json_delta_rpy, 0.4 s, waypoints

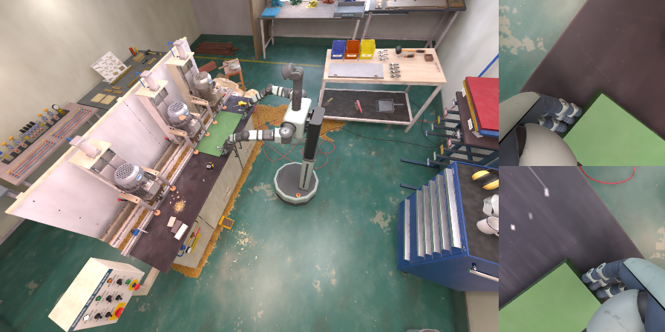R 711 -264 61, 95 0 -32, -32 1 -95, 81, tips 13 -11 103, 17 89 104, 4 91 104, -10 90 102. L 712 255 57, 94 1 -34, 34 0 94, 81, tips 13 11 103, 18 -90 104, 3 -92 104, -11 -90 102. Base. Camera -196 1129 1515, 32 -45 -83, -92 -37 -15

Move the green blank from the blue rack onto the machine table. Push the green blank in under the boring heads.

{"right": {"position": {"x": -11.2, "y": 0.8, "z": 2.3}, "rotation": {"roll": 0.1, "pitch": -1.1, "yaw": 0.0}, "thumb": {"thumb_x": 0.0, "thumb_y": 0.8, "thumb_z": 0.3}, "index": {"index_x": -0.2, "index_y": -0.5, "index_z": 0.2}, "middle": {"middle_x": -0.8, "middle_y": -5.7, "middle_z": 1.6}, "ring": {"ring_x": 0.1, "ring_y": 0.0, "ring_z": 0.0}}, "left": {"position": {"x": -8.9, "y": 1.1, "z": 2.0}, "rotation": {"roll": 0.1, "pitch": -1.5, "yaw": 0.0}, "grip": 0.72, "thumb": {"thumb_x": 0.1, "thumb_y": -17.3, "thumb_z": 1.2}, "index": {"index_x": 0.0, "index_y": 16.3, "index_z": 1.4}, "middle": {"middle_x": 0.1, "middle_y": 15.5, "middle_z": 0.9}, "ring": {"ring_x": 0.1, "ring_y": 13.8, "ring_z": 0.1}}, "base": {"forward": 0.2, "left": -0.1, "turn_left": 0.0}}
